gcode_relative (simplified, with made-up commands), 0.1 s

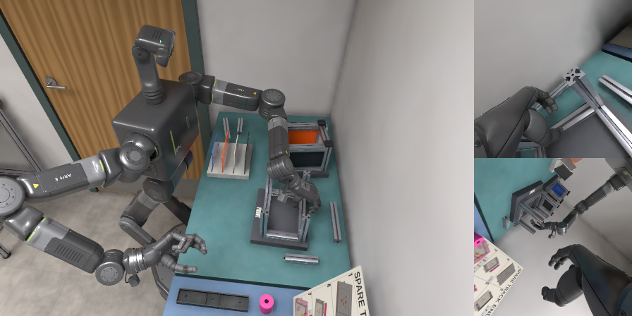R 300 -400 1130, 100 -4 0, 4 100 -1, 43, tips 15 17 124, 24 75 125, 6 76 125, -10 40 66, -22 39 59. L 542 -19 957, 0 5 -100, -99 -15 0, 33, tips 15 -21 125, 24 -70 125, 6 -70 126, -10 -42 58, -22 -41 52. Base. Camera 550 -736 1904, -25 67 -70, 95 32 -3

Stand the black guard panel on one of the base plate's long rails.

T1 G91 G1 X0.0 Y0.0 Z0.0 A0.0 B0.0 C0.0 S43.5
T2 G91 G1 X-1.3 Y0.9 Z26.6 A0.0 B-0.1 C-1.0 S43.1
T2 M100 (ring) 0.0 0.7 1.9
T2 M100 (little) 0.4 0.5 1.1
